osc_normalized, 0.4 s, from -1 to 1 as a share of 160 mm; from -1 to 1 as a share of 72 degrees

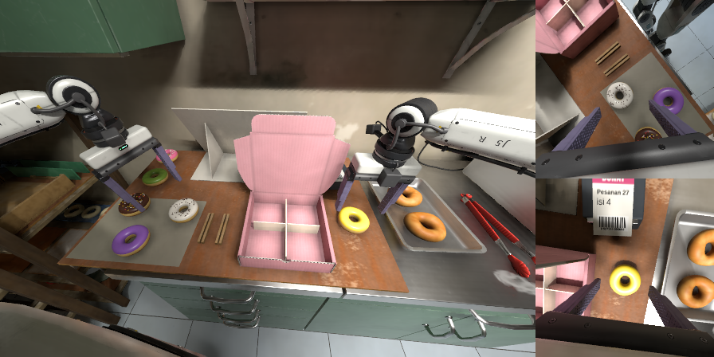R 529 -141 88, 0 1 -100, 20 -98 -1, 110. L 402 407 126, 8 -15 -99, -95 29 -12, 110. Base. Head 16 42. Camera 150 23 483, 72 20 -67, 27 -96 0

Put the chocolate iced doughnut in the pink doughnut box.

[0.006, -0.009, -0.011, -0.002, 0.004, 0.000, -0.71, -0.002, 0.574, -0.135, 0.073, 0.030, -0.132, -0.71, 0.000, 0.000, 0.000, 0.000, 0.000]
